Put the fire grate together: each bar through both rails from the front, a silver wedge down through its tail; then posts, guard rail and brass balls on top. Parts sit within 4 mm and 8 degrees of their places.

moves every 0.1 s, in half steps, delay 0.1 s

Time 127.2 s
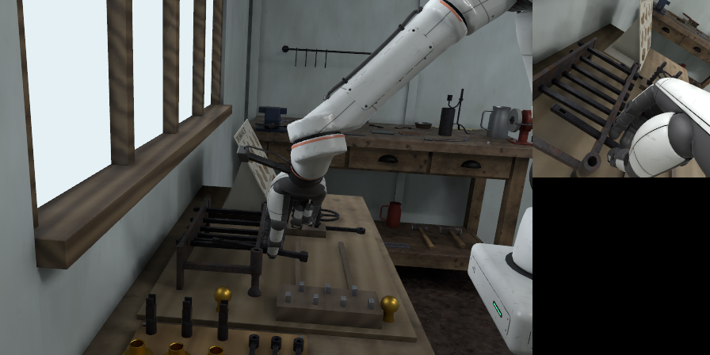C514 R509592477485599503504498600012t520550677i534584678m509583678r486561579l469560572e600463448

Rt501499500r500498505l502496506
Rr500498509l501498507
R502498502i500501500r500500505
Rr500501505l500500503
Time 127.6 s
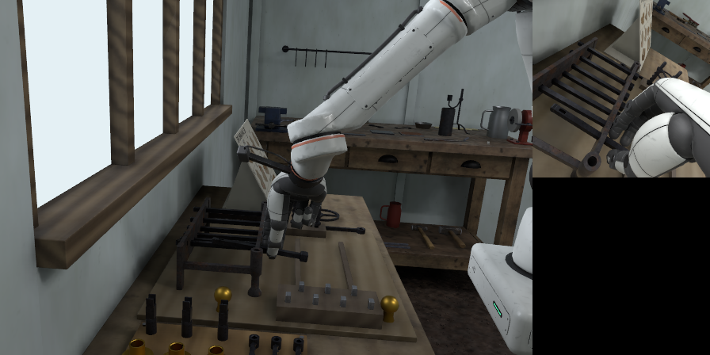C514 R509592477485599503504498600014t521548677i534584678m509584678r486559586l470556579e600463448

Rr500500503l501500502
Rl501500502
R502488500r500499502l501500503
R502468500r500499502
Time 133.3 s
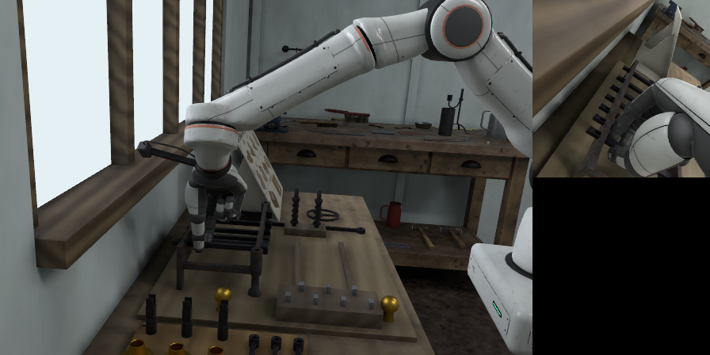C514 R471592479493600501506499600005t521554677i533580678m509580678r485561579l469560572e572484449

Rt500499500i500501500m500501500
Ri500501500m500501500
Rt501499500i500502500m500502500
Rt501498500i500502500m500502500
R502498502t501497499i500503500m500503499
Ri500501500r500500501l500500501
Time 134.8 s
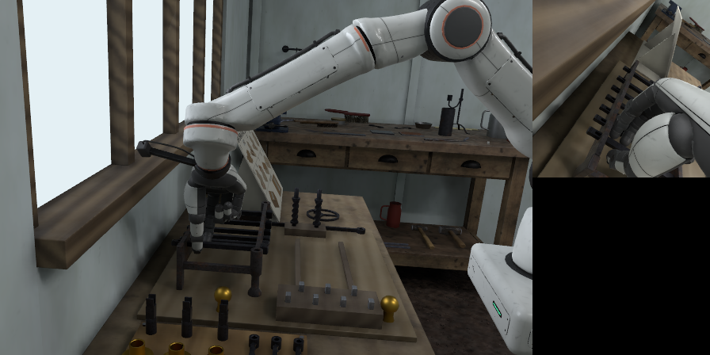C514 R471592479493600501506499600015t521548677i533585678m509584678r486558593l470555584e572485449

R502462502
R502454502
R504454502
R512462497
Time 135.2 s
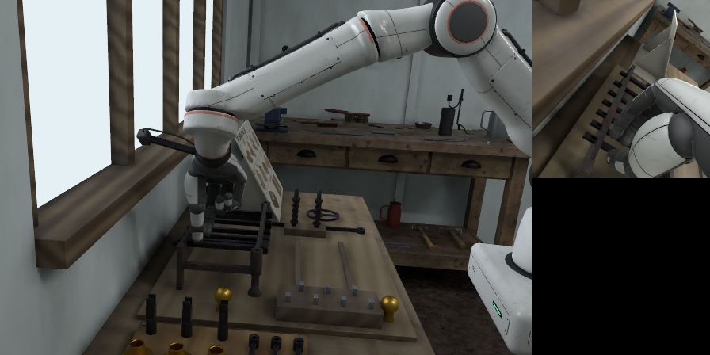C514 R471586479493600501506499600015t521548677i533585678m509584678r486557594l470556584e574482449

R521470490
R538472482
R550468479
R546472481
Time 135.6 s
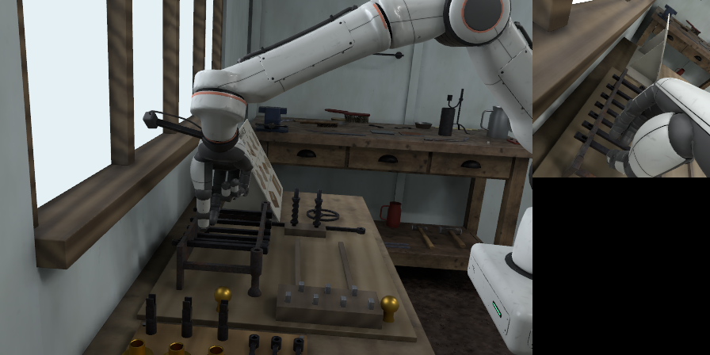C514 R476579477493600501506499600015t521548677i533585678m509584678r486557594l470556584e580477448

R535482484498502498500
R519492492
R508496499500500498500
R502498502
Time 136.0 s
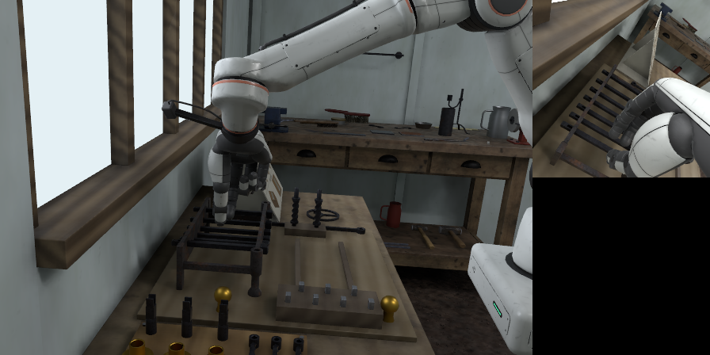C514 R483575473493600501507500600015t521548677i533585678m509584678r486557594l470556584e586472447

hold
hold
Rt500494502i500509503m500496497
Rt499475504i498530505m498481479
Rt500457502i497548502m499475453
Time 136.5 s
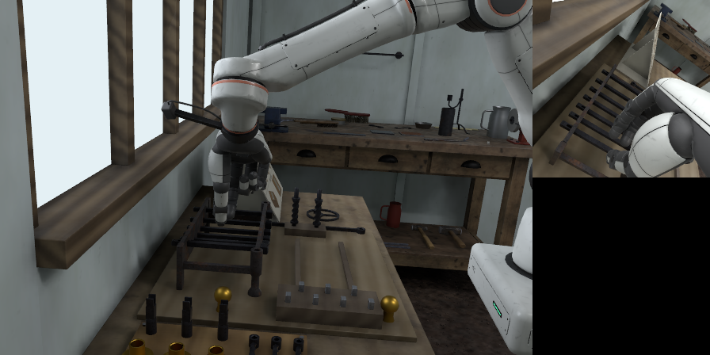C514 R483574473493600501507500600017t521547677i533587679m509583677r486557594l470556584e586472447

Rt501451498i493548496m501484440
Rt501461495i493532494m502499455
Ri492515495m501503478
hold
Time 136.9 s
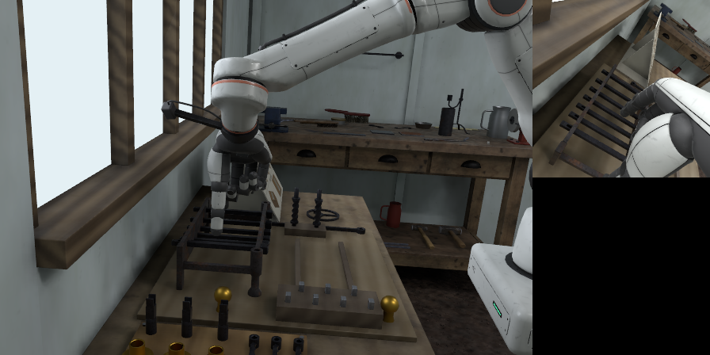C514 R483574473493600501507500600088t521493678i527644678m509560612r486557594l470556584e586472447

Rm500500498
Ri499504499
hold
hold
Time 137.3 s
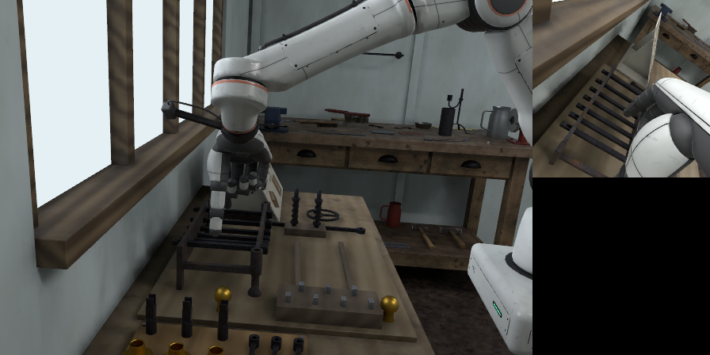C514 R483575473493600501507500600098t522484675i522645678m509562606r486557594l470556584e586472447

R513502493500502500500t500506501i500499500
R524506483t500512502i500494502
R530508477502502502500t500516501i500489502
R530508477502504500500t500513500i500485501
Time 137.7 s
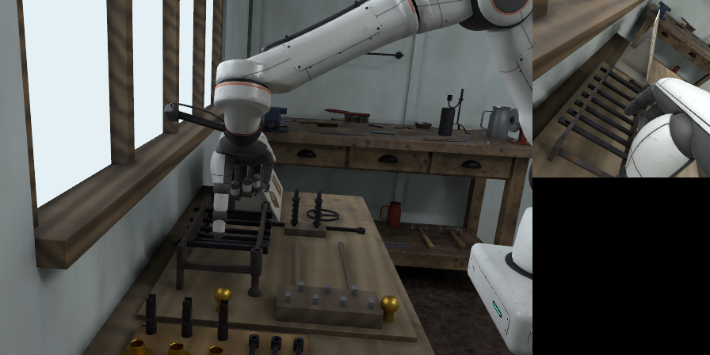C514 R485575471493600501508500600092t522491676i521646677m509562605r486557594l470556584e587471447

R532508477502504500500t500510500i500488500
R530508481502502500500t500511500i500491500
R530510479502502500500t500513500i500489500
R530512479502504498500t500511500i500489500
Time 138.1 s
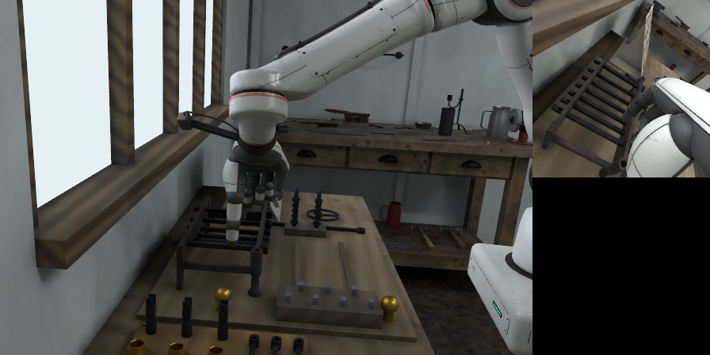C514 R492577467492600503510498599067t522507677i522629678m509562605r486557594l470556584e590469445

R530512479t500509498i500490499
R530512481500504500500t500508493i500489494
R530510481500504500500t500509486i500488487
R530512479502504500500t500507487i502488480
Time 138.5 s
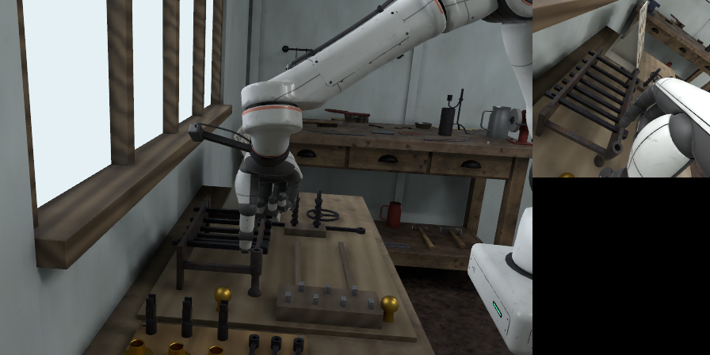C514 R498580462493600505513496599045t522522674i522613676m509562605r486557594l470556584e592468443

R528514479t500503493i502490485
R528514481502502500500t502506491i502490493
R528514481502504498500t502511493i501490499
R528516481t501511494i500495500
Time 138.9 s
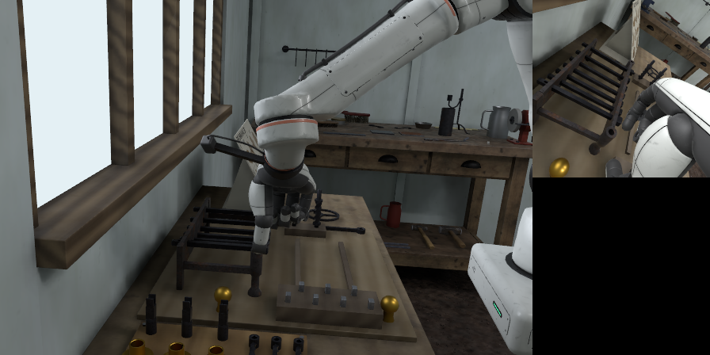C514 R503584457492600507515495599029t523530660i524598657m509562605r486557594l470556584e594468441

R526518481500502500500t501508498i501495500
R526518481500504500500
R526518483502504500500i500497500
R526522483t500501500
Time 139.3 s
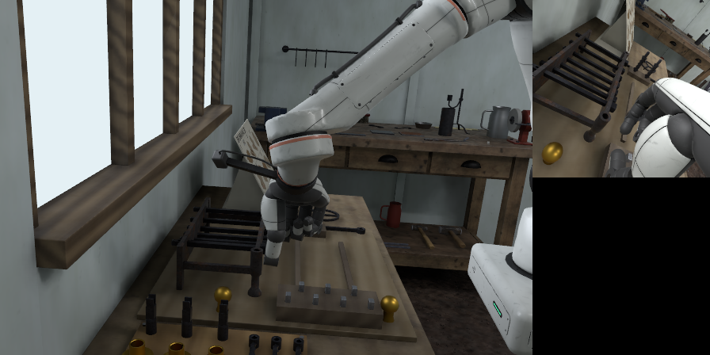C514 R509588453493599508518494598013t524541655i525590657m509562605r486557594l470556584e594468438

R524522483500502500500t500501500
R523524486500504500500t499498500i500499499
R519528488502504500500t500502499i501496498m500500499r500500499l500500499
R515530490t500502500i500499500m499500500r500499500l500500501
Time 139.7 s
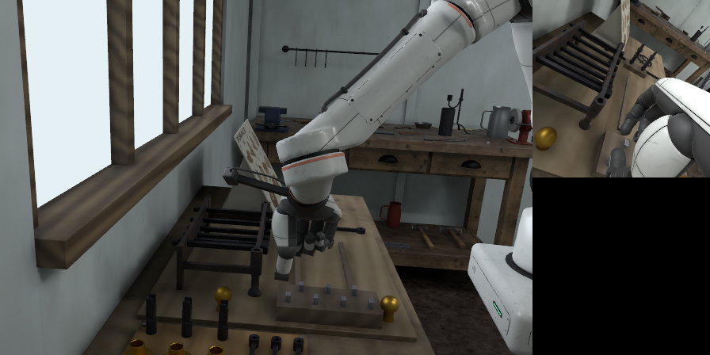C514 R514593449493599509520492598012t525542655i525589657m509562605r486557594l470556584e594468436

R513530493500502500500t500503500i500498500m499500500r500500499l501500500
R510526497500504500500t500505499i500496499m500500497r500501497l501501497
R504516500t500501500i500501500m500500501r500500501l501500500
R502504500l500500501
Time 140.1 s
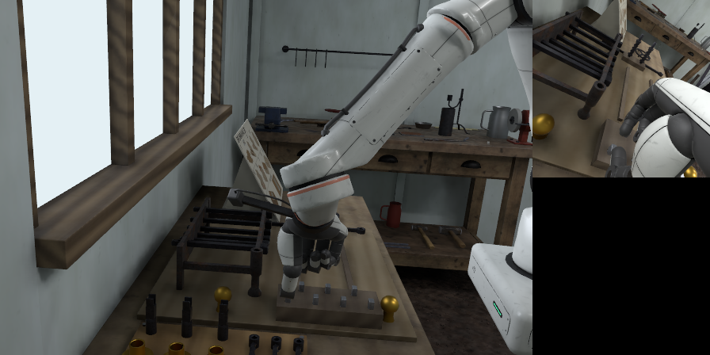C514 R516600447493599511522491597007t524545654i525586656m508561604r486557592l470556583e591471434

Rr500500502
hold
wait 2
R502498504
hold
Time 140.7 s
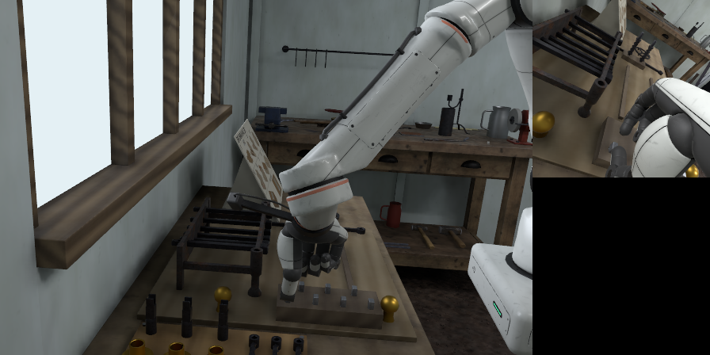C514 R516601447493599511522491597009t524545654i525589656m509561606r486557594l470556584e590471434

hold
hold
R502512502
R502526502
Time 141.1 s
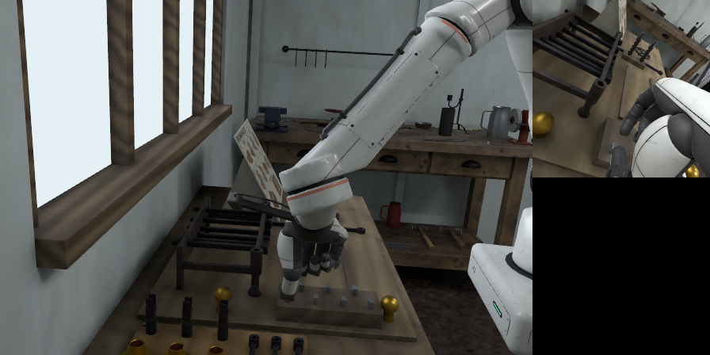C514 R516601447493599511522491597009t524545654i525589656m509561606r486557594l470556584e590471434

R502530502
R502522502
R502512502
hold
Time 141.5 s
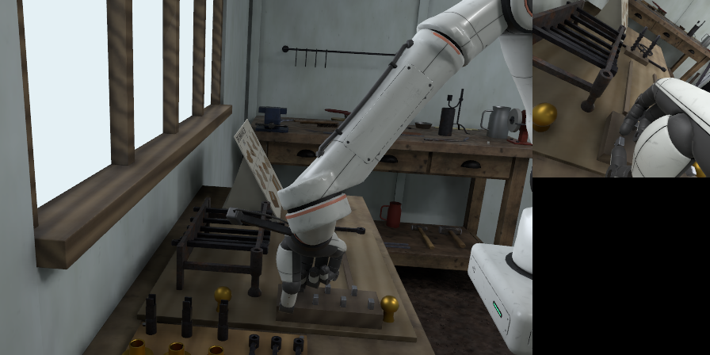C514 R517607448494599511522491597009t524545654i525589656m509561606r486557594l470556584e587474433

hold
Rt500503500i500498500
Rt500506500i500495500
hold
Ri500495500
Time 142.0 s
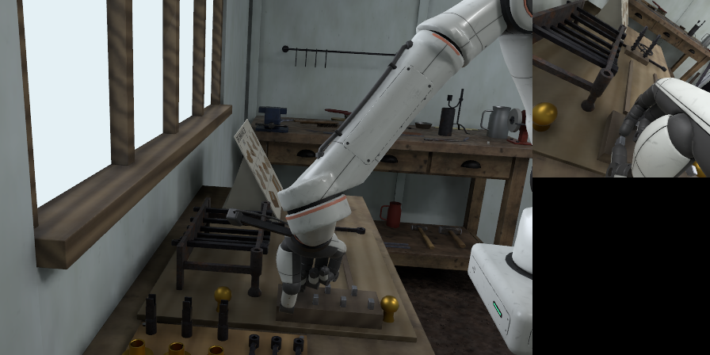C514 R517607448493599511522491597003t524549654i525586657m509561606r486557594l470556584e587474432

Rt500497500i501495500
Ri501495500
Rt500501499i500498498m500501500
Rt501509497i501494496m500500496r500500496l500500497
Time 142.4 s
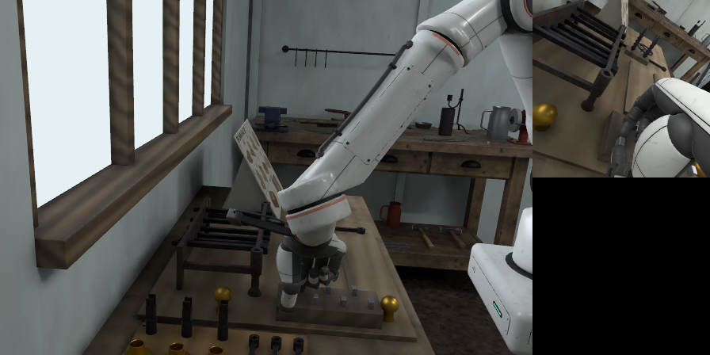C514 R517607448493599511522491597003t524547654i526581657m509561605r486557594l470556584e587474432

Rt502514494i502489493m500499495l501500496
Rt501513494i502488493m500500495r500500496l501501496
Rt501513495i502487494m500500495r500500496l501501496
Rm500500496r500500496
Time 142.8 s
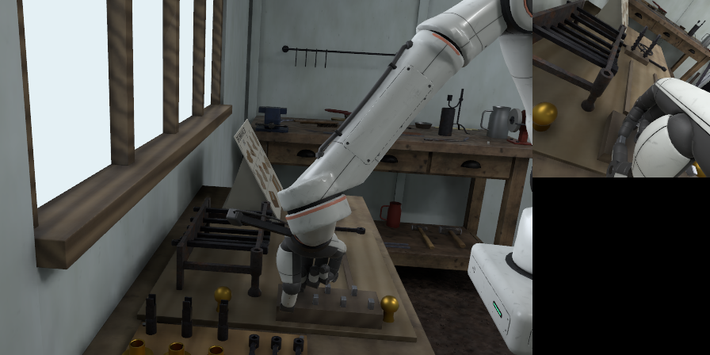C514 R517607447493599511522491597000t525551654i526581655m509561600r486557589l470557580e587474433

Rm500500496r500501496l500501497
Rt502514494m500500496r500501496l500501497
Rm500500496r499501496l500501497
R502494502m500500496r499501496l500501497
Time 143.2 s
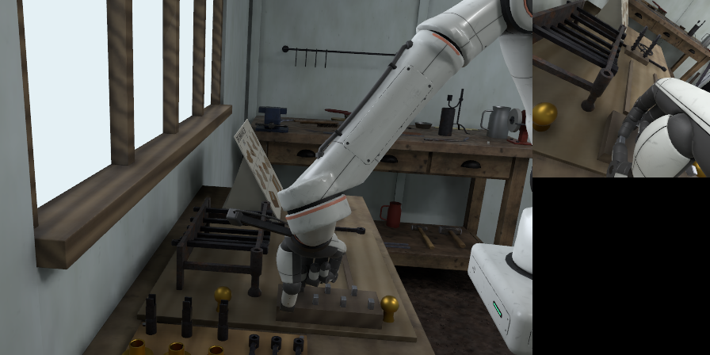C514 R517607448493599511522491597000t524551654i526580656m509561594r486558584l470558576e587474433

R502480502
R502462502m500501497r500502498l500501498
R502448502
R500440504500500502500m500502498r500502498
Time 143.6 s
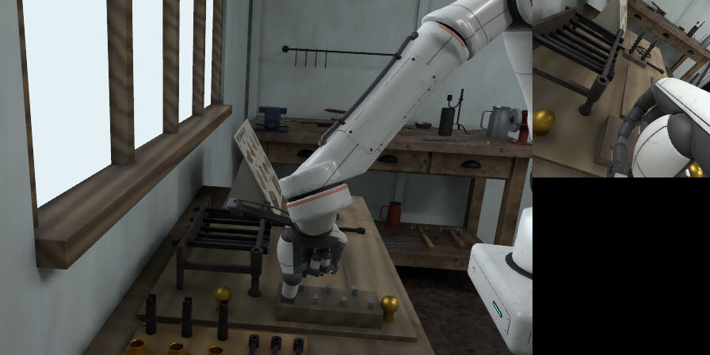C514 R517601447493599511522491597000t525551654i526580656m509562590r486559581l469559573e589472433

R495424509500500504500
R490412517500500504500
R479408530501500506500
R466414544501500506500
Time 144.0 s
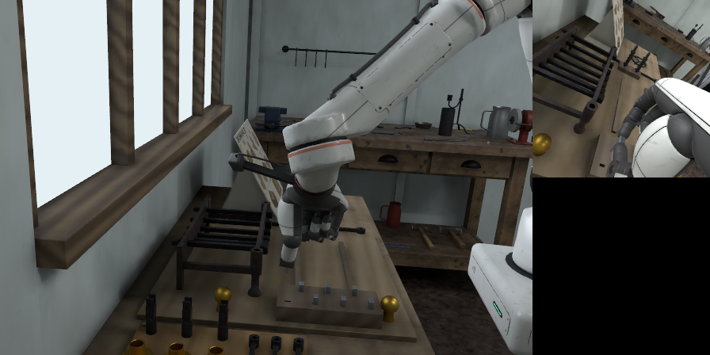C514 R514584450490599510522492597000t525551654i526580656m509564589r486561579l469559572e597466437

R453430555503500506500
R445444566503500506500
R441464572501500506500
R438478577501500508500
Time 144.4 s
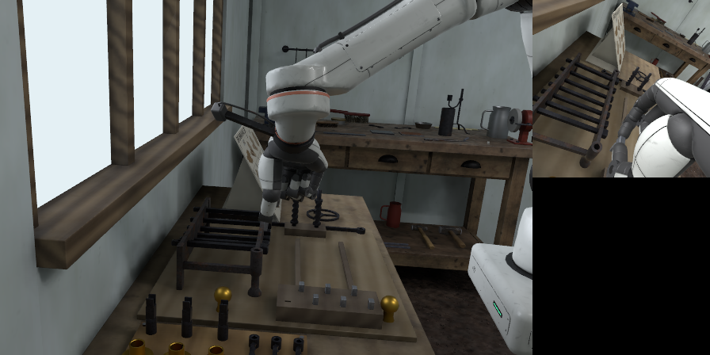C514 R503570462486599511522493597000t525551654i526580656m509564589r486561579l469559572e600464442

R436490577503502508500
R432498579503500508500
R434510579503500508500
R438516577501500508500
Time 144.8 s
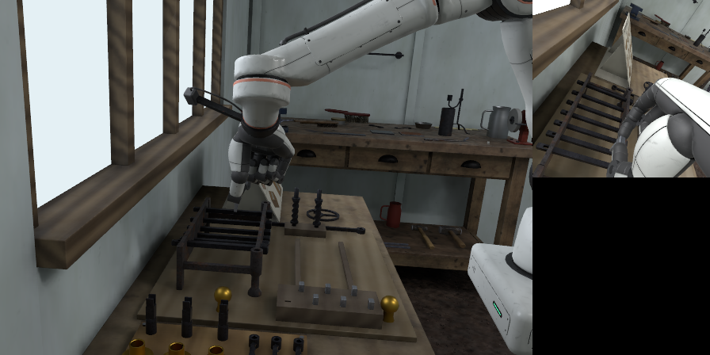C514 R489569479483598511523493597000t525551654i526580656m509564589r486561579l469559572e593467447

R436522577501500508500
R437528575503500510500
R439536573503500510500
R441540570501498510500
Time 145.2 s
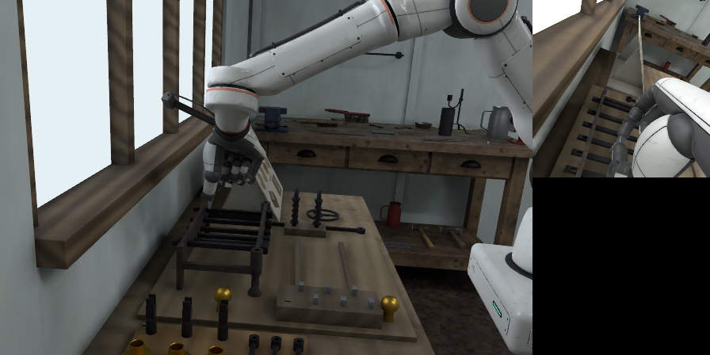C514 R474574495478597512524494597000t525551654i526580656m509564589r486561579l469559572e582475452

R450544560501498508500
R463544546503500508500
R477540529
R489534513
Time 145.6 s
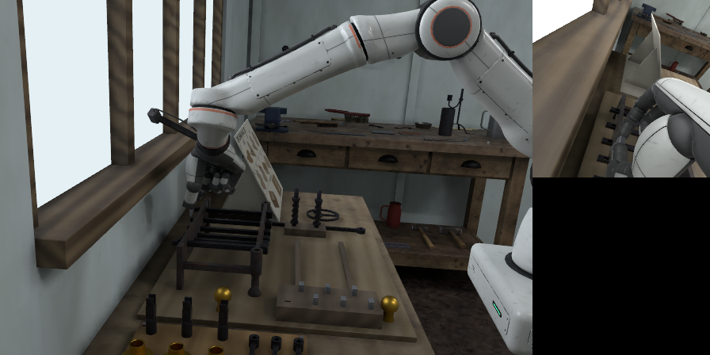C514 R464584507475596512524494597000t525551654i526580656m509564589r486561579l469559572e573484457

R498520502
R500506500
R502498500500500502500
R502500500
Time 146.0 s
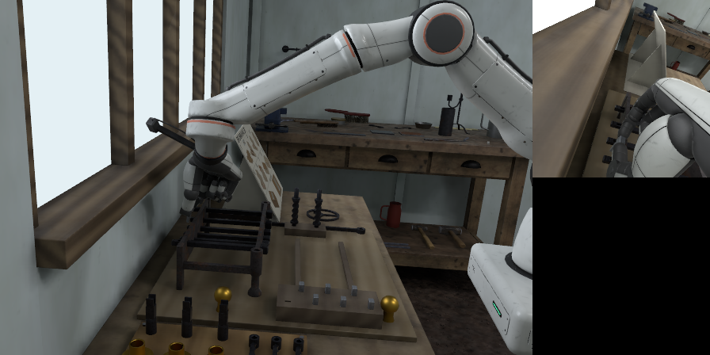C514 R463587508474596512523494597000t525551654i526580656m509564589r486561579l469559572e570487458

hold
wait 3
R502498498t501514493
hold
hold
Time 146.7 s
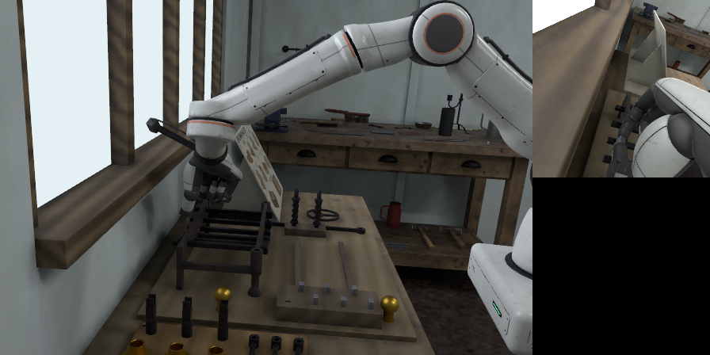C514 R463587508473596512524494597000t524551654i526580656m509564589r486561579l469559572e570487458

hold
R500500500499498488500
R498504500498498476500
R494506499497498470500
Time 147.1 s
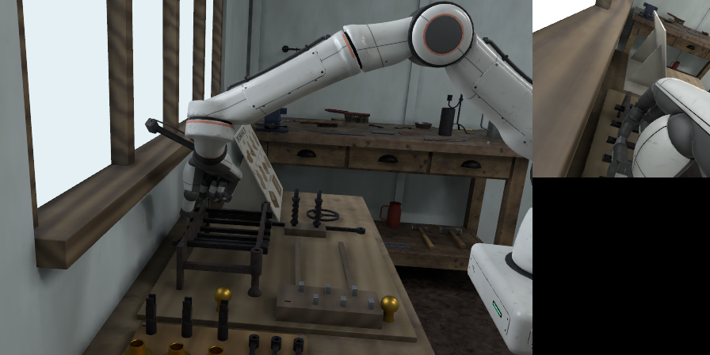C514 R463588508477596512523494597000t524551654i526580656m509564589r486561579l469559572e569488458

R494508499497496468500
R496508498497496468500
R498510498497498472500
R498512498498498482500
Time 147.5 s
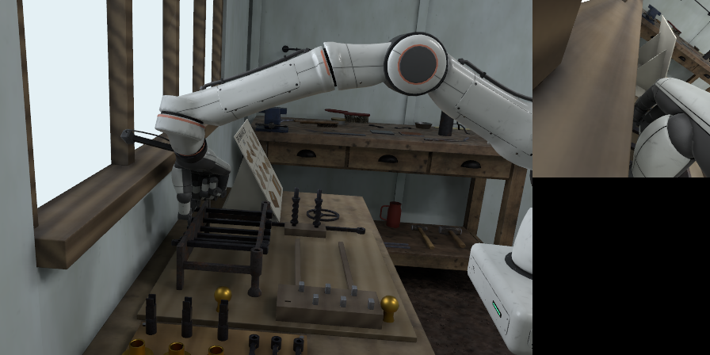C514 R463590507500600509519491598000t524551654i526580656m509564589r486561579l469559572e561501459

R500514498499498492500
R502510500
R502506502500500500500
R502502504
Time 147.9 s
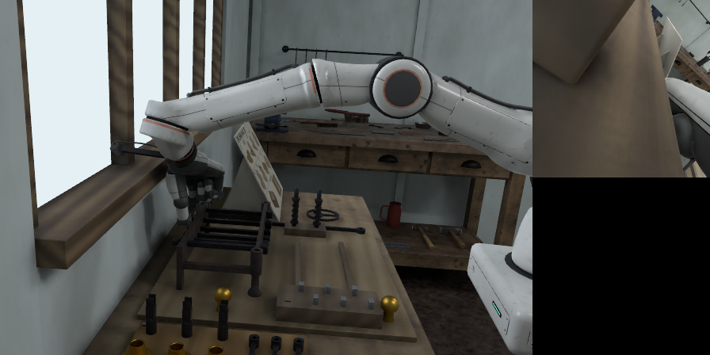C514 R463593506509599508517490598000t524551654i526580656m509564589r486561579l469559572e557509459

R502502504
R502502504
R503502506
hold
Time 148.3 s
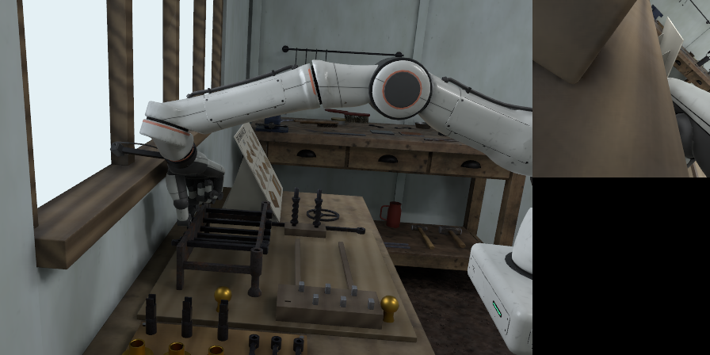C514 R462593507508599508517491598000t524551654i526581656m509564589r486561579l469559572e557509459

hold
hold
R502498502
hold
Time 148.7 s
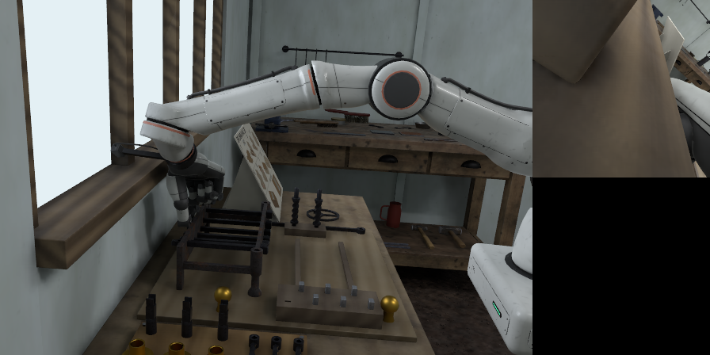C514 R463593507509599508517491598000t524551654i526581656m509564589r486561579l469559572e557509459

hold
R502498504
hold
hold
hold
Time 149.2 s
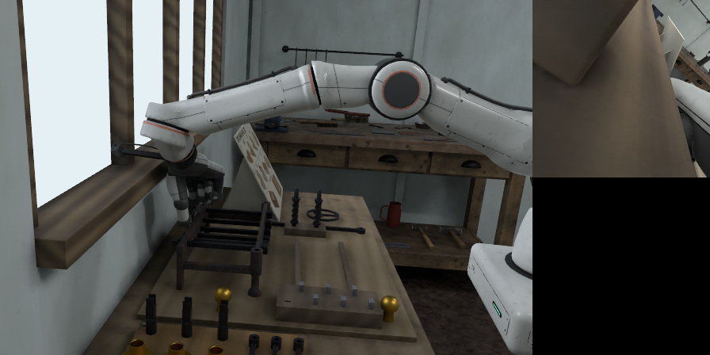C514 R462593507508599508517491598000t524551654i526581656m509564589r486561579l469559572e557510459

R502500500
R500504498
R500506498
R502508498
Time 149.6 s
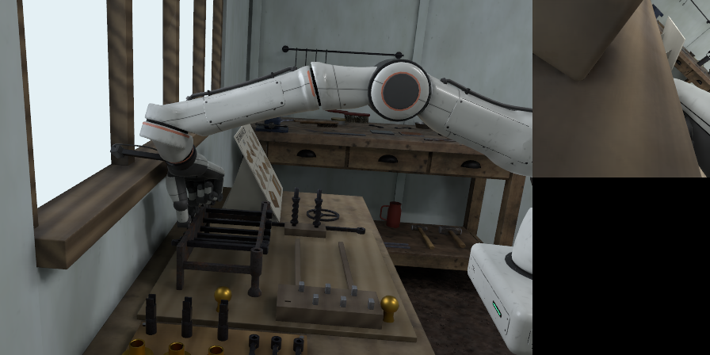C514 R462594507509599508518491598000t524551654i526581656m509564589r486561579l469559572e557510459

R502506498
R502508500
R502510500
R502510500t502511495i502491496
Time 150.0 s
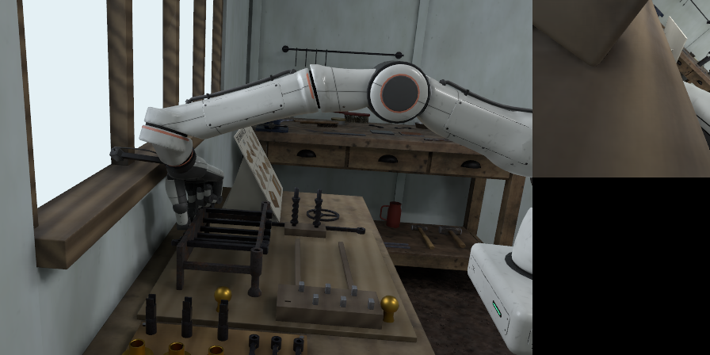C514 R462596507509599508517490598000t524551654i526581656m509564589r486561579l469559572e556511459

R502506500t501504498i501497498
Rt500499500i500501500
Rt500498500
Rt500498500i499501500
